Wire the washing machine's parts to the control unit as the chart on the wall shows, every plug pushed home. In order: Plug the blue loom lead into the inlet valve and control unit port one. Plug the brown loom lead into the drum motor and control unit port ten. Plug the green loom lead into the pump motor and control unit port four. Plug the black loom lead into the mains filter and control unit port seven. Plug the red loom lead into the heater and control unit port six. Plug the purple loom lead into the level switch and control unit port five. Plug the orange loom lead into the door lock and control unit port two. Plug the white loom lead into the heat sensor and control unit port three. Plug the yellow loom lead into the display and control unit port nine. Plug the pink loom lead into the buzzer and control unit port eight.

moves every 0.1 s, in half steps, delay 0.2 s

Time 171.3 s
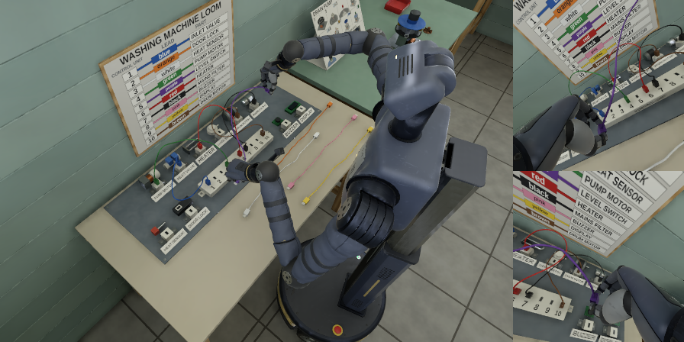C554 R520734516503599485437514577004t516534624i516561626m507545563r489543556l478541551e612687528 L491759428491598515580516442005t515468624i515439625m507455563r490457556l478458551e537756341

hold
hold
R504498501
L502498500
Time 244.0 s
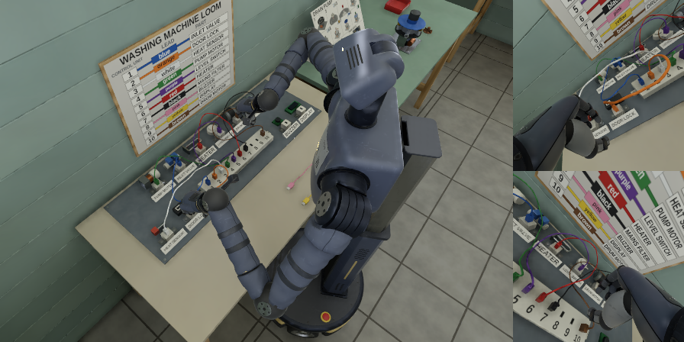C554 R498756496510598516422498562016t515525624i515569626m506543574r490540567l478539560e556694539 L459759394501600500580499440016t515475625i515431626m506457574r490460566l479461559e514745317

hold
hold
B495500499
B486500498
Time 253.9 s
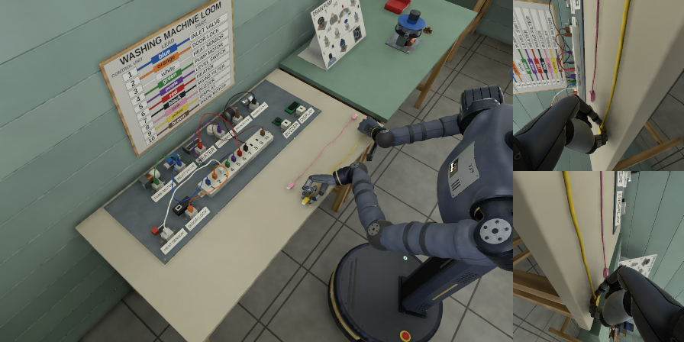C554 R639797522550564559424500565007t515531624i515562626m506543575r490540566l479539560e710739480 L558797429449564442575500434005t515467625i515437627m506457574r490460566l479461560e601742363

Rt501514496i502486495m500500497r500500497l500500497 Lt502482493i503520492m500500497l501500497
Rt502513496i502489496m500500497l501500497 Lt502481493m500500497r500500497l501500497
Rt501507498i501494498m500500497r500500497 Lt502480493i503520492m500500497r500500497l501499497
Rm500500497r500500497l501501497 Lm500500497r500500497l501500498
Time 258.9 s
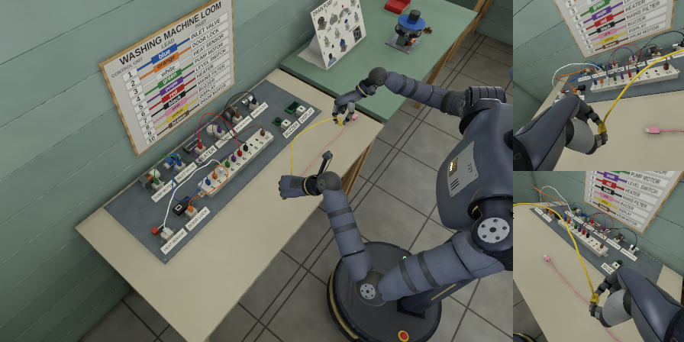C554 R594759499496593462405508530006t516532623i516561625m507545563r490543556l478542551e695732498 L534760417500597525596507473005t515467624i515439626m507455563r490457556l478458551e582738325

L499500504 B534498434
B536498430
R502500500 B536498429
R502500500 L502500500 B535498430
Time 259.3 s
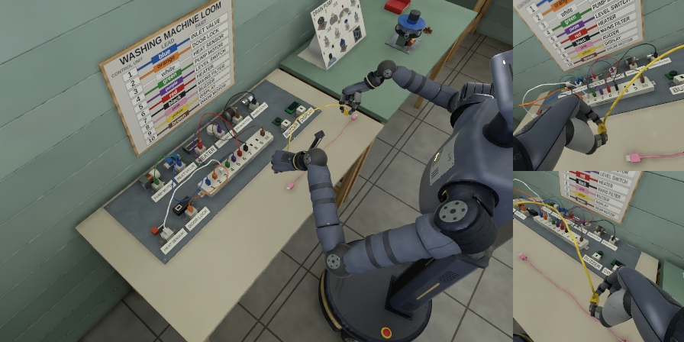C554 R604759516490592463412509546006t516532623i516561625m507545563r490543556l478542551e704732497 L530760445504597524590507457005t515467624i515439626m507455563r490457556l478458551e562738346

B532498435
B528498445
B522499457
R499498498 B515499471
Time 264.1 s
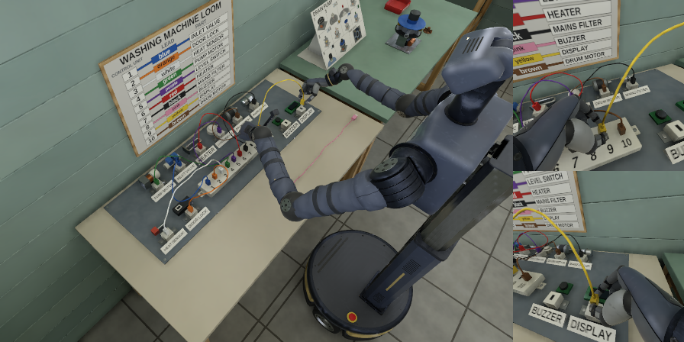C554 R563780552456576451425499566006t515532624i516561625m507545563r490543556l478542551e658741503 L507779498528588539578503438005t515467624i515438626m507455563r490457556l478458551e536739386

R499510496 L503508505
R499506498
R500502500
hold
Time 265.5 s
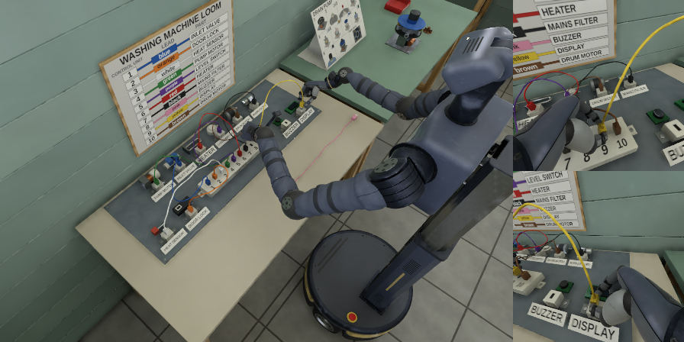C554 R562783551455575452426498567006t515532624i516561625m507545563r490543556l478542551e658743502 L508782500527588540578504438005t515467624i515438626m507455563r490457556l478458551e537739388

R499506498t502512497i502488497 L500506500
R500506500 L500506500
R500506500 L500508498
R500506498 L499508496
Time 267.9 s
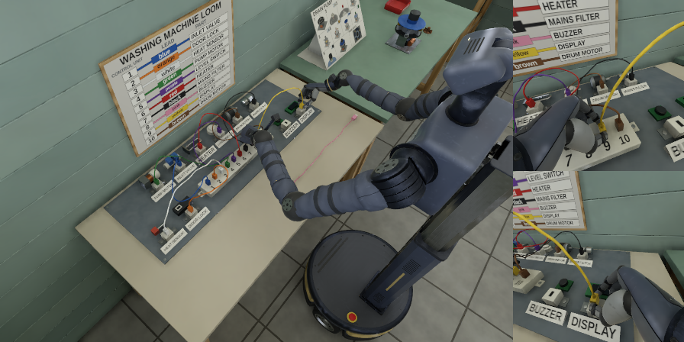C554 R562785550454575453426497567004t516534624i516560625m507545563r490543556l478542551e658743501 L508784499529587540578504437003t516466624i516439626m507455563r490457556l478458551e537739387

hold
L499512498
L498514500
R502514500 L500516500
R504518501 L500518498
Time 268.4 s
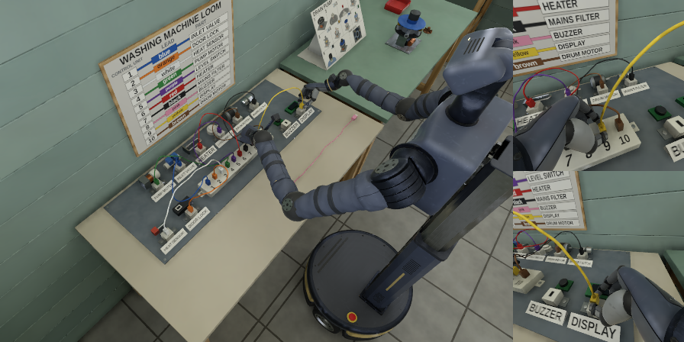C554 R562785550454575453426497567004t516534624i516560625m507545563r490543556l478542551e658743501 L508784499529587540578503437003t516466624i516439626m507455563r490457556l478458551e537739387

R504520501 L501522496
R502524499 L501524496
R502526499 L501526496
R502528499 L501530496
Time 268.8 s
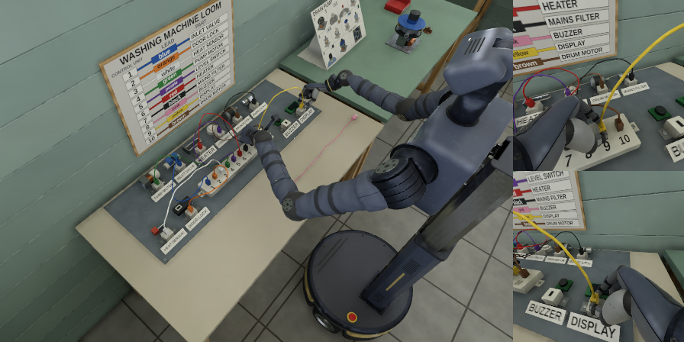C554 R563785550453575453426496567004t516534623i516560625m507545563r490543556l478542551e657743501 L508785499528587541578504437003t516465624i516439626m507455563r490457556l478458551e537739388

R502530499 L501532496
R504532499 L501532496
L501532496
R503532497 L501532496
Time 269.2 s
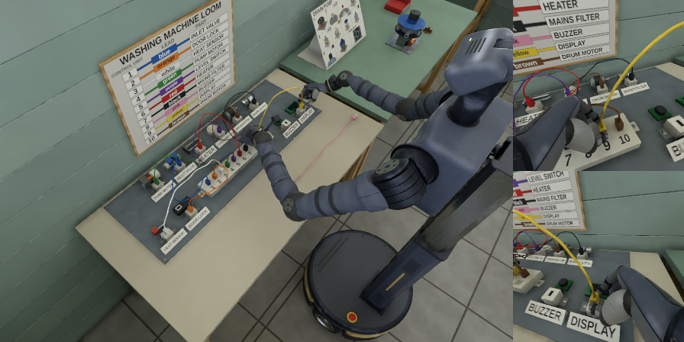C554 R563786550453575453426496567003t517535623i516561625m507545563r490543556l478542551e657743501 L508785499528587541578505437003t517465624i516439626m507455563r490457556l478458551e537740388

hold
hold
hold
hold
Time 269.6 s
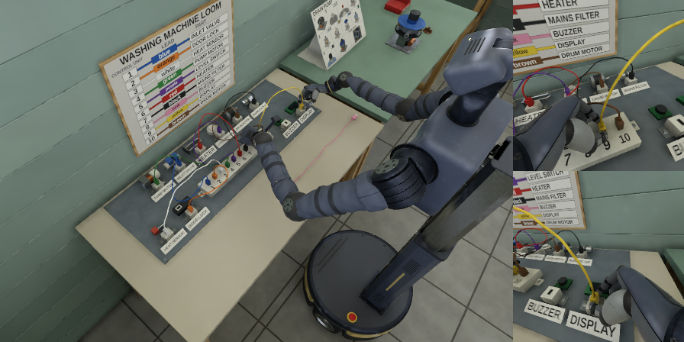C554 R563787550453575453426496567003t517535623i515561625m507545563r490543556l478542551e657744500 L508786499528587541578504437003t517465624i516439626m507455563r490457556l478458551e538740387

hold
hold
R502516499499500498500t501522492i505475490 L501518496496500499500
R500510500t500510497i502488497 L500512498498500500500t501478491i504525489m500500502r500500501l500500501
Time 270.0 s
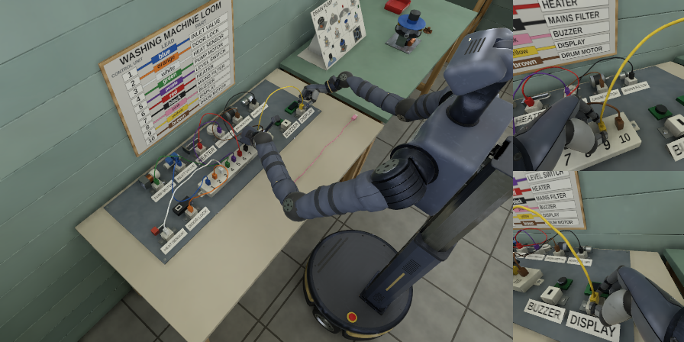C554 R563787550453575453426496567003t517535623i515561625m507545563r490543556l478542551e657744500 L508786499528587541578504437003t517465624i516439626m507455563r490457556l478458551e538740388

R500508500500500498500t501500500i500501500 L500508498t499492497i501511496m500500504r500503503l501501503
R500504498t500499500i500502500 L500504498t498506500i499497499m500500506r500503506l500501505
Rt500498500i500503500 L500504498500500500500t498510500i498494499m500501506r500501505l501502507
Rt500497500i500503500 L500502498t498510501i499493500r500500504
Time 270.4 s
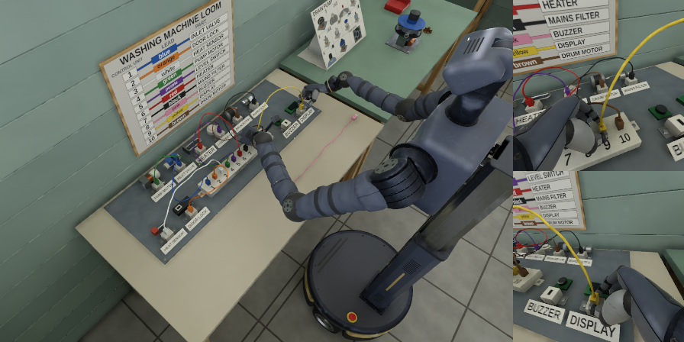C554 R563787550453575454426495567006t518533624i515563626m507545563r490543556l478542551e658744500 L508786499528587541578504437004t517466624i516438626m507455566r490459558l478459553e538740387

R500500500t499494500i500504500m500500502r500499502l500499501 Lt499506501m500500502l501501503
R501496502m500499507r500498506l501498505 L500496500t500501500i500499500m500500502r500500502l500500502
R506488508t498496501m500500506r500499504l501497504 L495486495m500500502r500500502l500500502
R515476516m500501504r500497504l500499504 L491470487m500500502r500500502
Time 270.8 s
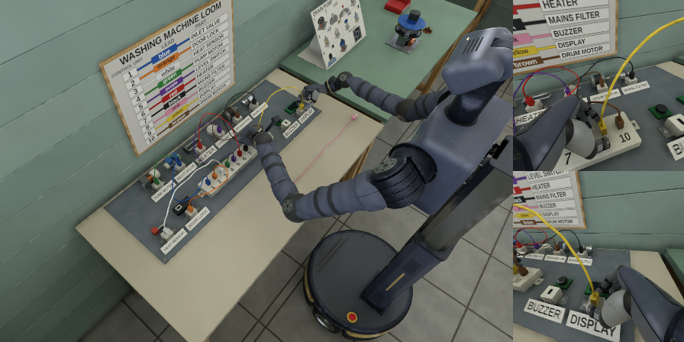C554 R563787550453575453426496567012t517528624i515567625m507545564r490542557l478542552e658744500 L508786498528587541578504437017t514476625i515431625m507456571r490460563l479461559e538740386

R527458525m500501503r500498504l500500503 L484446473m500500502
R537440534 L476426463r500500501
R544432539505500497500m499500502 L475416457497500505500
R544430537508500492500m499500502r500500502l501500501 L485418453491500512500l500500499
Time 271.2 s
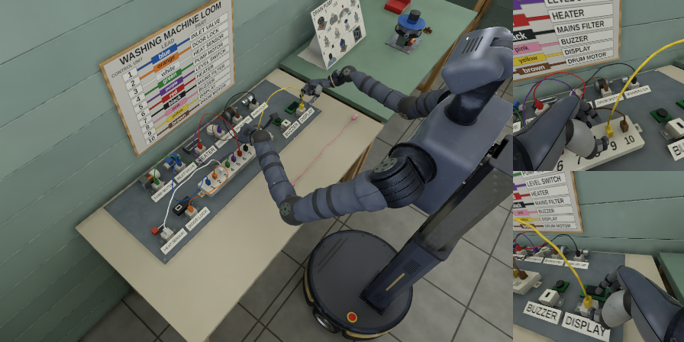C554 R567780555453575454426496568016t515526625i515568626m507545571r490539563l478540557e660743502 L505777494528587541578505438016t515474624i515431625m507456573r490460566l479461561e535739383

R547432526516500485500r500501502 L502432449488498518500e475478457
R553440509521500480500l500500501 L524450444484498523500
R560454484524500477500m500499501l500499501 L550472438481498526500
R563466462526500476500 L567488436481496526500
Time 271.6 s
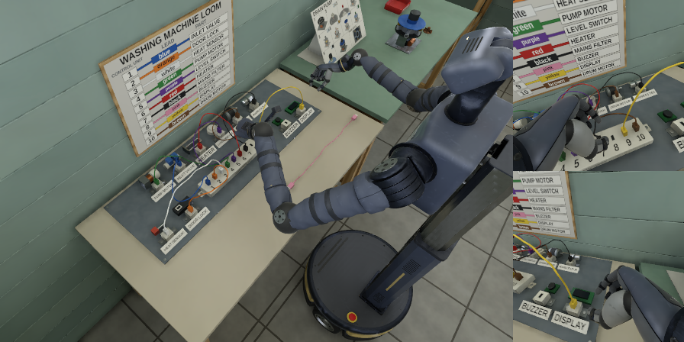C554 R577766562460583461426496567016t515526625i516568626m506545573r490540566l479540558e669738508 L503761483518592535578508438015t515474624i515431625m507456574r490460566l479461560e529734374

R566480450527498474500m500499501 L575500436481496526500
R567490446527498474500 L579502439481498526500
R569498451527500474500 L580502441481498528500e514512483
R572500456527500474500e568488481 L578502443479496528500e514514495
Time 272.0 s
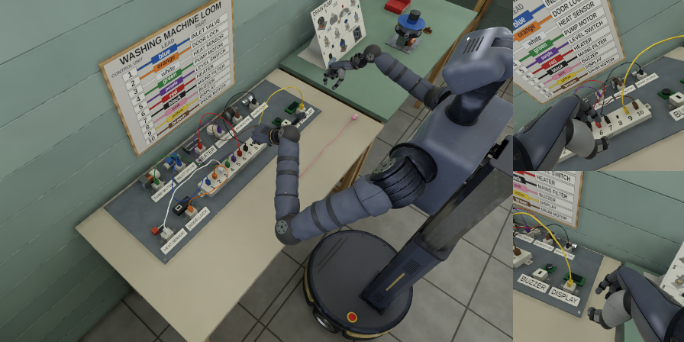C554 R592759554477595480425496566015t515526625i516568626m506544574r490540566l478539559e685736508 L516759469498597523577516439015t515474624i515431625m507456574r490460566l479461560e530735365

R569500463526498476500 L570504447477496525500e515516508
R562504472527498474500 L564506456476498523500
R550508481527500474500 L549510467473498520500
R537512484527500474500 L536514478467496517500
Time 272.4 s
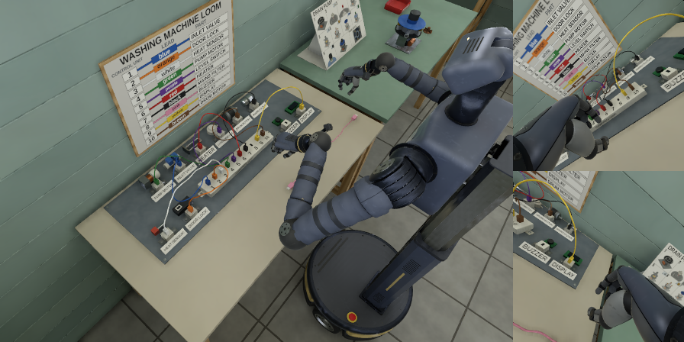C554 R608759546495600501424496565015t515526625i516568626m506543574r490540566l478539559e700733504 L531759456478597508575522438015t515474624i515431625m507456574r490460566l479461560e533738363

R526516486527500474500 L528518486466496514500
R521522489527500474500 L523522489466498514500
R519528490527500474500 L520528493468498515500e529520542
R517534488527500474500 L520534495468496515500e585558525
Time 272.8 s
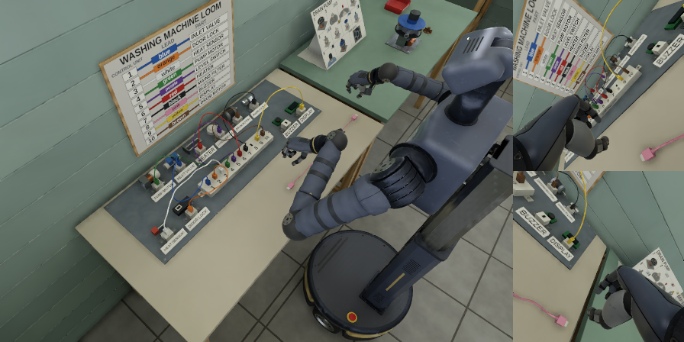C554 R617762543515597522424497565015t515526625i516568626m506543574r490540566l478539559e706731502 L539762451466593485574517435015t515474624i515431625m507456574r490460566l479461560e537742371

R515540489527500474500 L518542492468496515500e601564514
R514546491527500474500 L517548490466496514500e582544511
R512554493527500474500 L512554495467496517500e558526516
R506560493526500476500 L509562498470498515500e545518517
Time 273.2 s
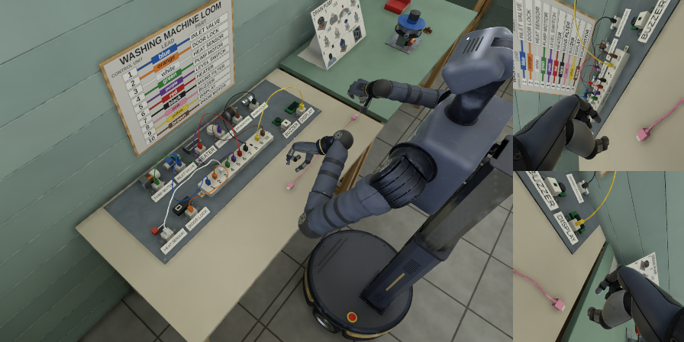C554 R621769542533585540424499565015t515526625i516568626m506543574r490540566l478539559e704734500 L542769448457582462574509434015t515474624i515431625m507456574r490460566l479461560e551751377

R503566495526500477500 L506568499472498514500
R503568495521500480500 L506568499477498511500
R503556497513500489500 L504556499486498507500
R502540499507500496500 L502540499493500502500
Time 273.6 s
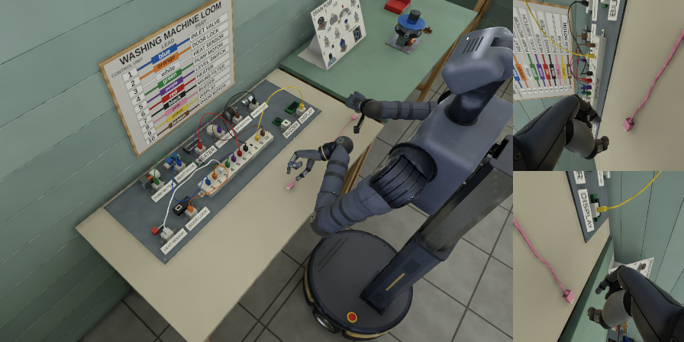C554 R623782541547569555424500565015t515526625i516568626m506543574r490540566l478539559e700741495 L544782447450566444575501434015t515474624i515431625m507456574r490460566l479461560e561755381

R502522499 L500520498
L500506500500500500500
hold
hold
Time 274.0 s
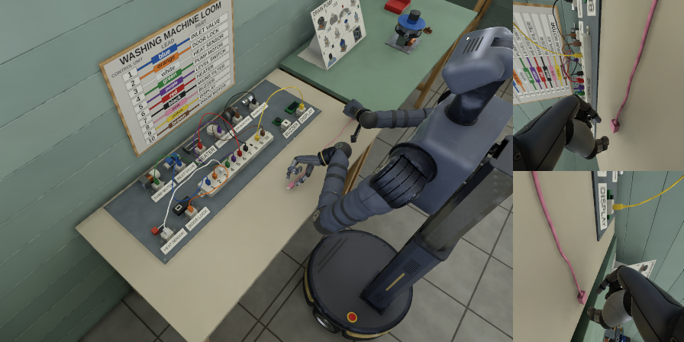C554 R624789541549564559424500565015t515526625i516568626m506543574r490540566l478539559e698744492 L544789446449562440575500434015t515474624i515431625m507456574r490460566l479461560e564756383

hold
R500506500t500501500i500499500 L500508500t500499500i500502500
R500514498500498498500 L500516500t501492499i501508499m500500499r500500499l500500499
R500522498 L502522500t500498500i500502500m499500501r499500500l501500500
R500524500498498500500 L502524500t501492498i501508498m500500499r500500498l500500498
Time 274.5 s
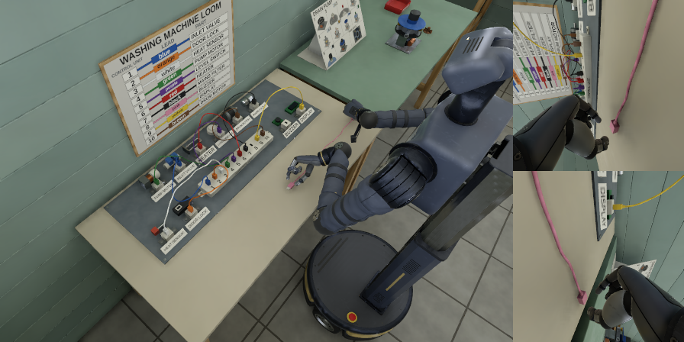C554 R624790541549564559424500565015t515526625i516568626m506543574r490540566l478539559e698744492 L544790447449562440576500435015t515474624i515432625m507456574r490460566l479461560e564756383

R500522500i499499500 L500522500t499503501i499497501m500500501r500500501l500500501
R500518500 L500518500t500504501r500500501l500500501
R500514500 L500514500i499495501
R500508500 L500510500
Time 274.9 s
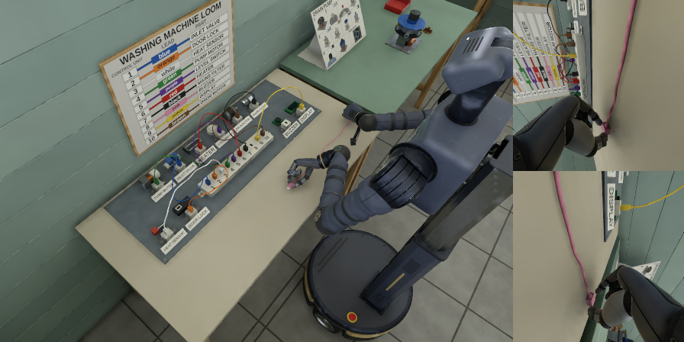C554 R624795541549564559423501564014t515527625i515568626m506543574r490540566l478539559e697745491 L544795447449562440576500435006t515468623i516437625m507456573r490460565l479461559e566756383

hold
hold
Li500501500
L498502500
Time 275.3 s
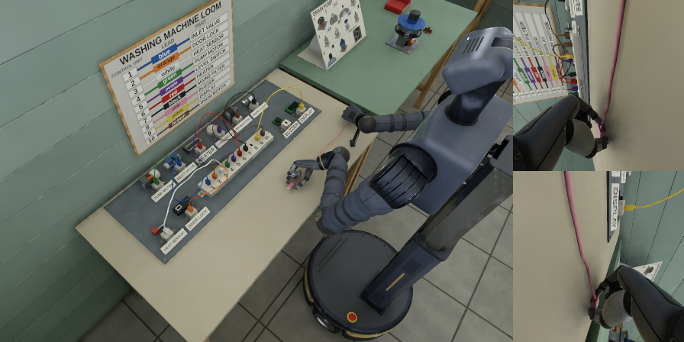C554 R624797541549564559423501564014t515527625i515567626m506543574r490540566l478539559e697745490 L544797447449562440576500435013t514473624i515433625m507456574r490460566l479461560e566757383

Rt500505500i500495500 Lt501496500i501505500
Rt500506500i500494500 Lt501495500i501506500
Ri501493500 Lt501495500i501506500
Rt500505500i501492500 L500502498500500500500t501495500i501507500
Rt500505500i501492500 Lt500495500i501508499
Rt500505498i501493497 Lt500495500i501507499
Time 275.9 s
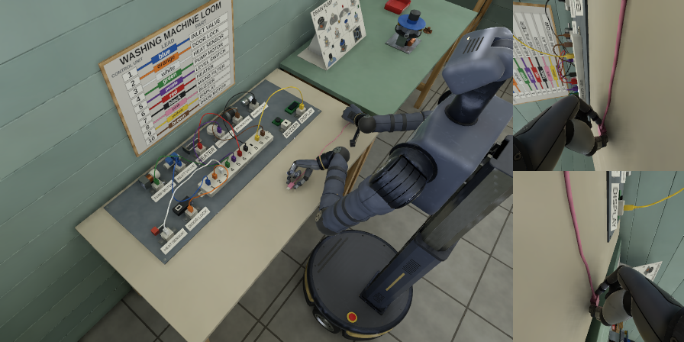C554 R624797541549564559423501564007t515532625i515563626m506543574r490540566l478539559e697745491 L544797447448562441576500435008t515469624i515436626m507456574r490460566l479461560e566757383

Rt501512496i502487495m500500498r500500497l501501498 Lt501494498i502510497m500500499r500500499l500500499
Rt502519493i503481492m500500497 Lt502487495i503517494m500500497r500500497l500500497
Rt502518494i503483494r500500497l501500497 Lt502481493i504522491l501500497
Rt502519493i503481492m500500497r500500497l500500498 Li504521492m500500497r500500497
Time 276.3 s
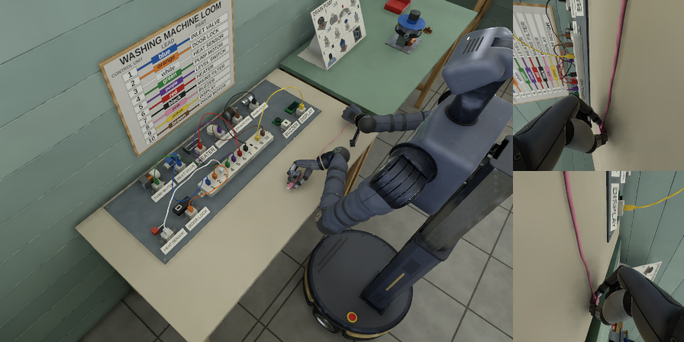C554 R624797541549564559423500564005t515532625i515561626m506544574r490540565l479539559e697745491 L544797447448562441576501435005t514467625i515438627m507456574r490460566l478461560e566757383

Rm500500497r500500497l500500498 Lm500500497r500500497l501499498
Rm500500497r500500497l500500498 Lm500500497l501500498
R500502500t502512496i503486495m500500497r500500497l501501498 Lt503481493m500500497r500500497l500500498
R500500500t501507498i501491497m500500497l500501498 L500502500m500500497l500500498
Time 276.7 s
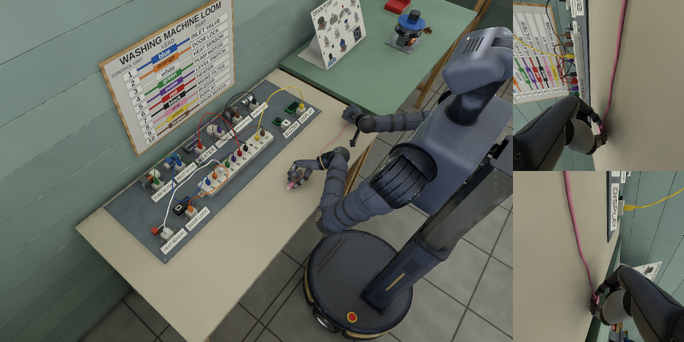C554 R624797541549564559423501564004t515534624i515561626m506544570r490540561l479540556e697745491 L544797447448562441576501435004t515467624i516440626m507456570r490460562l479460556e566757383

R499486498t502510497i502489497m500500497r500501497l500501498 L502492500500500498500m500500497r500499497l500500498
R495470495497500503500t501512496i502487496m500500497l500501498 L505476503503500495500
R493448494489500510500t501509498i501491498m500500497e512482517 L504456507511500490500t502484495i501518494m500500497r500499498l500499498
R494434492482500514500m500501498r500501499l500501499e519476523 L504442507518500486500t502490497i500512496r500499498
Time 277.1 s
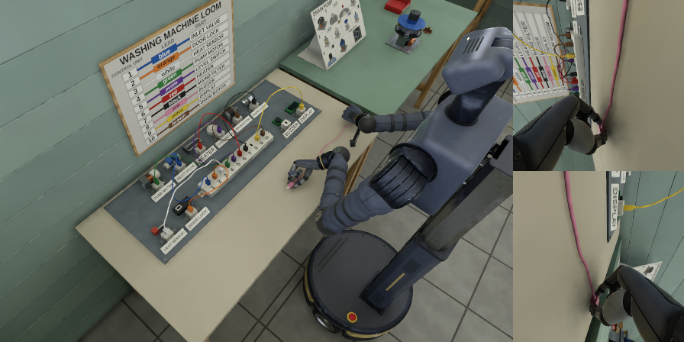C554 R624796540549564559423501564005t515533624i515561625m506544566r490540558l479541553e697745491 L544796447448562441576500435004t515467624i517440626m507456566r490460559l479460554e566757383

R493430494477502519500t501510497i502490497e521474524 L505438505523498481500t502492498i500511497m500499498
R493434494474502523500t501509497i502491497r499502499 L505442505526498477500t502490497r500499499l500499499
R493436496472502524500 L501444502528500476500t502488497i502513496r500498499e488498481
R492438498472502524500i501491497 L500444502528500476500t502486496i503515495e487498478
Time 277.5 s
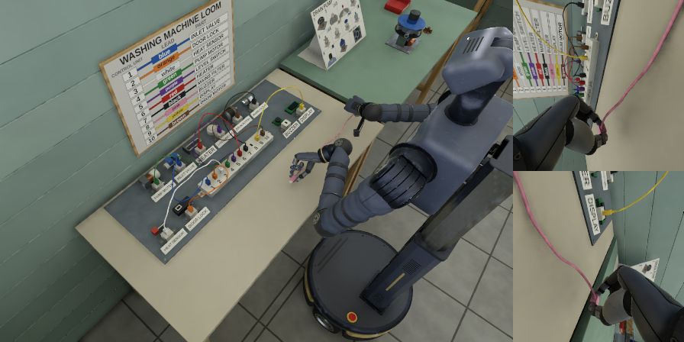C554 R622783539542576550423500564005t515533624i515561626m506545563r490542557l478542551e701741495 L546785449456574449576501435005t515468624i515439626m507456563r490459557l478459552e564756380

R490440500472500524500 L494446499528498476500t501488496i502513495
R485444503472500524500 L488448497529498474500t501486496i502515495
R478450505472502524500 L482450500528500476500t501490497i501510497
R470458505472502524500 L474454504528500476500
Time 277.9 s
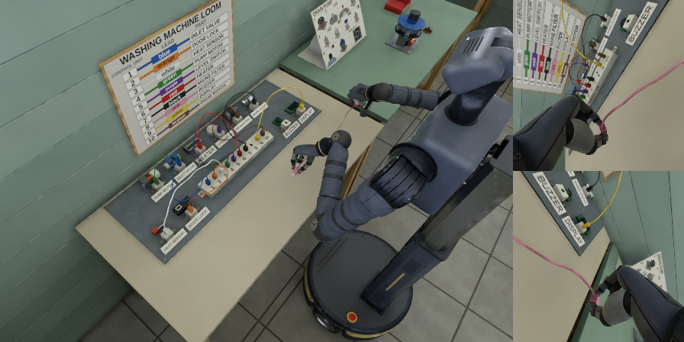C554 R620770537527591532424500564005t515533624i516561626m506545563r490543556l478542551e705734499 L546774450471590467577501436005t516468624i516440626m507455563r490457556l478458551e562756376

R461470501472500524500 L469460509528498476500
R453478499471500526500 L466468514528498476500
R449488498472502524500 L460478519528500476500
R448494496474502524500 L457486525530500476500
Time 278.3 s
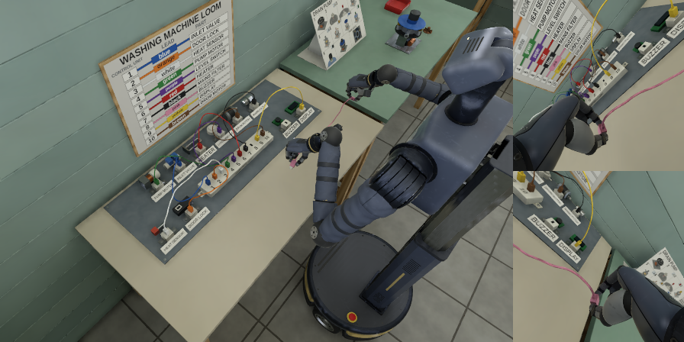C554 R612761537510599511424500565005t515533624i516561626m506545563r490543556l478542551e703733502 L542764452489599488577500436005t516468624i515440626m507455563r490457556l478458551e561756372

R446498495473502526500 L455494526530498476500i502511496
R444500495472500524500 L453500524528498476500
R440502494474500523500 L453502526526500477500t501489497i502511497
R434504492476502523500 L451502531523500481500
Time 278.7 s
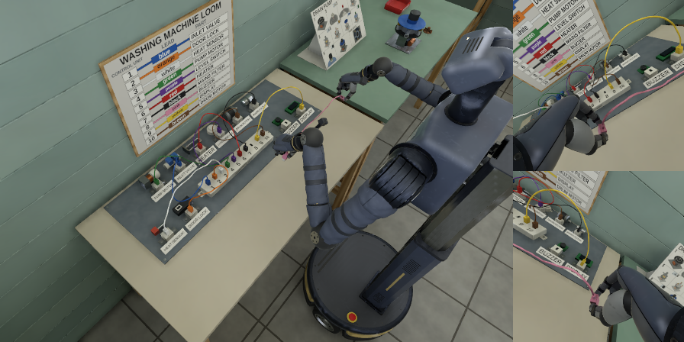C554 R600760536491599490425500566005t515533624i516561626m506545563r490543556l478542551e696737502 L533760458508599510577500437005t516468624i515440626m507455563r490457556l478458551e561756370

R424506490479502520500 L447504541517500488500t501487496i502513496
R413508487482500514500 L443508548510500494500t501486496i502515495
R403514485485500513500 L439514555t501484495i502517494
R400524486487500513500t502511497i501489497 L438520559502498500500t502482494i503518493
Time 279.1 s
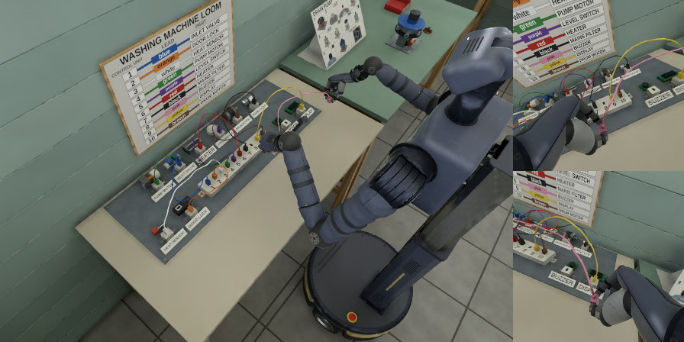C554 R585760533475593472425500566005t515533624i516561626m506545563r490543556l478542551e685742501 L523761465522594526577499436005t515468624i516440626m507455563r490457556l478458551e558755372

R403536491486502515500t502513496i502487496 L440532560t502480493i503520492
R410544497484502515500t502514496i502485495 L443542558e469476542
R421554504484502515500t502516495i503484494 L450550554e460470529
R432560510488502514500t502518494i503482493 L456556547t502481494e469474527
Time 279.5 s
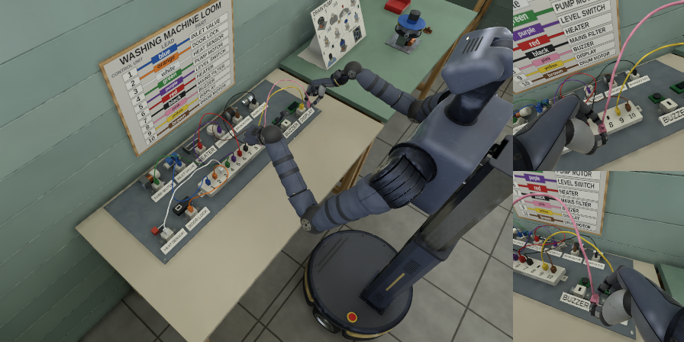C554 R563765530466586461425501566005t515533624i515561626m506545563r490543556l478542551e667746499 L509766478523593528578499437005t515467624i515440626m507455563r490457556l478458551e552751383

R453552509494502509500i503481493 L469548534
R473536508497500503500 L484534523
R490518506 L495516511
Rt501516495i503484494 L500504502t502483494i503517494
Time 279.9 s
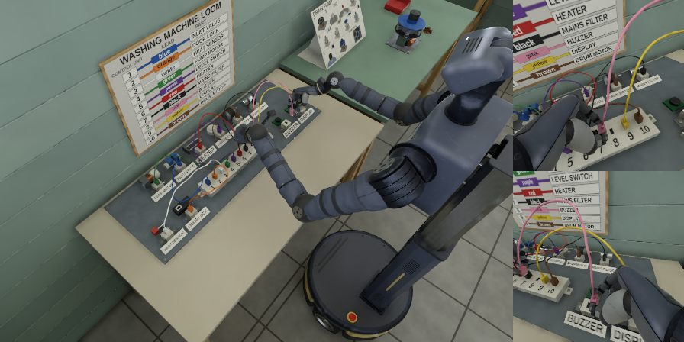C554 R548776531459578453425501566005t515533624i515560625m506545563r490543556l478542551e654746496 L500776488523593528578499437005t515467624i515440626m507455563r490457556l478458551e546746390

Rt501510497i502489496m500500499 Lt501489497i502511497
R502500500500502502500t500508498i501491497 L500500498500500500500t501490497i501509497
R502500500
R500500500500500500500 L500500500i502510497
